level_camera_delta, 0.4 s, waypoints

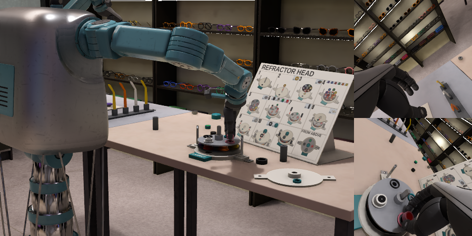R 170 405 1668, 0 100 0, 9 0 100, 15, tips 15 32 124, 25 62 125, 6 61 125. L -265 144 2310, 0 100 0, -58 0 -82, 36, tips 15 -21 125, 24 -72 125, 6 -73 125. Base. Camera 1340, 0 21 98, 100 0 0

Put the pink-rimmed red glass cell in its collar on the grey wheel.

R499507499500500500502t500499500i500501500m500501500 L500500500500500500501t500500500i500500500m500501500 B500500500
